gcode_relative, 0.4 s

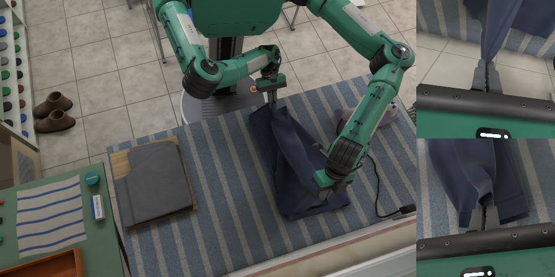R 389 148 927, 65 15 -75, 19 -98 -3, 4. L 789 234 1048, 36 -3 -93, -20 97 -11, 3. Base. Camera 973 -145 2037, -38 2 -93, 6 100 -1

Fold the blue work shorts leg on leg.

T1 G91 G1 X-3.2 Y8.9 Z-9.2 A-8.0 B0.5 C9.7 S5.5
T2 G91 G1 X-4.8 Y28.7 Z-20.6 A-3.5 B-0.3 C-1.3 S5.4
